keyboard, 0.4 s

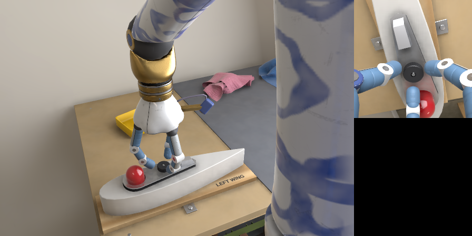R -47 372 448, 0 100 0, -38 0 -92, 32, tips 0 -24 146, 21 12 147, -21 12 146. Base. Camera 1306, -3 52 85, 100 5 0

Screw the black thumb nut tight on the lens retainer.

> f7 q30 x8 thumb 0 4 0 index -4 -2 0 middle 4 -1 0
